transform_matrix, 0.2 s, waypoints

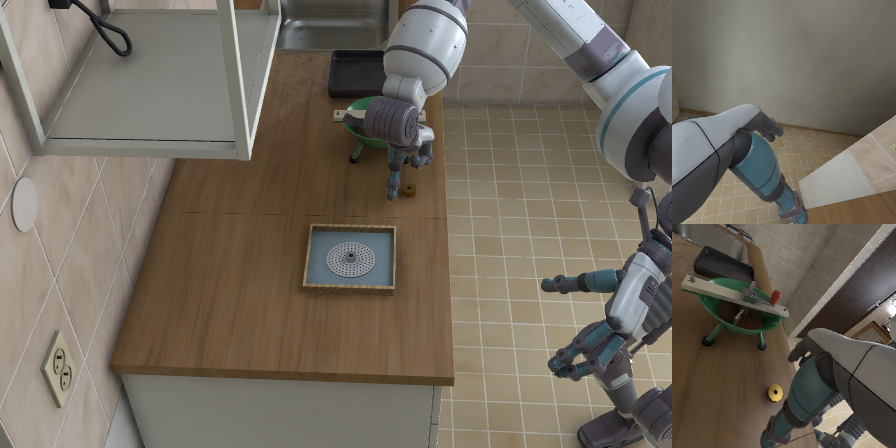R 559 -390 55, 0 0 -100, -86 -50 0, 84, tips 21 -13 152, 21 128 153, 8 54 93. L 622 199 219, 67 -46 -59, -45 -88 17, 119, tips 21 14 152, 30 -130 154, 6 -130 154. Base. Camera 1248 831 1216, -28 -67 -68, -91 41 -3
right matrix: 0.502 -0.865 0.005 0.559 -0.865 -0.502 0.000 -0.390 0.002 -0.004 -1.000 0.055; gripper: 0.084; thumb: 0.021 -0.013 0.152; index: 0.021 0.128 0.153; middle: 0.008 0.054 0.093
left matrix: 0.589 -0.451 0.670 0.622 -0.153 -0.877 -0.456 0.199 0.793 0.166 -0.586 0.219; gripper: 0.119; thumb: 0.021 0.014 0.152; index: 0.030 -0.130 0.154; middle: 0.006 -0.130 0.154
base: 0.000 0.000 0.000

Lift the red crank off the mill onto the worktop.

right matrix: 0.646 -0.759 0.080 0.556 -0.755 -0.651 -0.080 -0.413 0.112 -0.009 -0.994 0.124; gripper: 0.058; thumb: 0.021 0.005 0.153; index: 0.022 0.109 0.155
left matrix: 0.589 -0.451 0.670 0.622 -0.153 -0.877 -0.456 0.199 0.793 0.166 -0.585 0.219
